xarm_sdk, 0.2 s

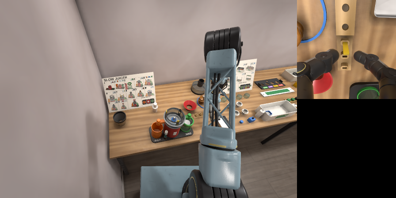R 678 -281 93, -6 -1 -100, -98 -18 6, 27, tips 0 -26 176, 30 117 163, 0 24 178, -30 125 157. Base. Camera 18 203 984, 65 -1 -76, -1 -100 0
arm.set_servo_cartesian([677.7, -281.1, 92.6, 176.6, -0.2, -79.7])
arm.set_gripper_position(148)
arm.move_thumb(0.0, -26.0, 176.0)
arm.move_index(30.3, 117.3, 163.3)
arm.move_middle(0.0, 23.8, 178.3)
arm.move_ring(-30.3, 124.5, 157.1)
base.move(0.0, 0.0, 0.0)

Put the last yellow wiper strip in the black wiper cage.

arm.set_servo_cartesian([677.5, -281.4, 85.1, 176.8, -0.3, -79.7])
arm.set_gripper_position(150)
arm.move_thumb(0.0, -26.7, 176.0)
arm.move_index(30.3, 121.5, 159.4)
arm.move_middle(0.0, 24.3, 177.7)
arm.move_ring(-30.3, 124.9, 157.4)
base.move(0.1, 0.0, 0.0)
